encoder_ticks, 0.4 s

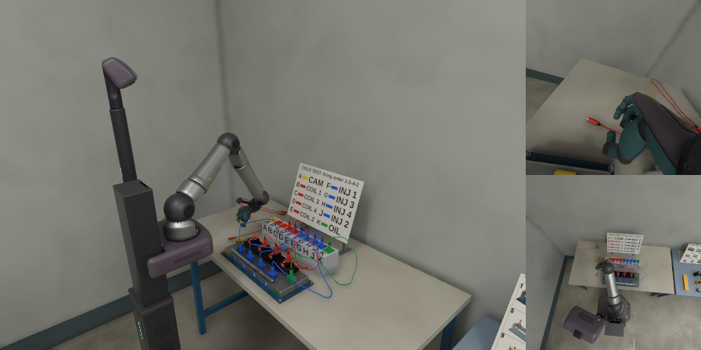R joints -17 58 -6 92 -110 -53 66, 470 235 94, -31 12 -94, 23 97 4, 13, tips 17 27 106, 18 67 108, 6 43 74, -10 40 66, -21 39 60. Torso joints 805. Base. Camera -355 -1091 903, 57 76 -32, 79 -61 -4
1860,2713,1977,3099,791,1444,2804,13,17,27,106,18,67,108,6,43,74,-10,40,66,-21,39,60,805,0,0,2048

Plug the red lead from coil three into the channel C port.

1823,2861,1970,2919,743,1358,2961,13,17,27,106,17,66,108,6,43,74,-10,40,66,-21,39,59,806,0,0,2048
